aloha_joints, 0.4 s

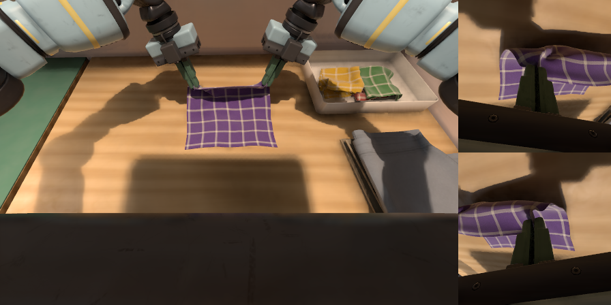R joints 120 25 -83 71 106 -87 47, 596 -105 898, -14 32 -94, -4 -95 -32, 2. L joints 121 24 -86 70 107 -87 46, 594 98 893, -16 -30 -94, 3 -95 30, 2. Torso joints 342. Base. Head 0 62. Camera 200 0 1223, 47 0 -88, 0 -100 0
[2.107, 0.417, -1.494, 1.218, 1.862, -1.522, 0.810, 0.02, 2.094, 0.444, -1.457, 1.239, 1.845, -1.523, 0.818, 0.02, 0.342, 0.000, 0.000, 0.000, -0.001, 1.080]

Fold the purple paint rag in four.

[2.089, 0.374, -1.498, 1.114, 1.809, -1.492, 0.733, 0.00, 2.077, 0.402, -1.460, 1.138, 1.793, -1.490, 0.742, 0.00, 0.342, 0.000, 0.000, 0.000, -0.001, 1.080]
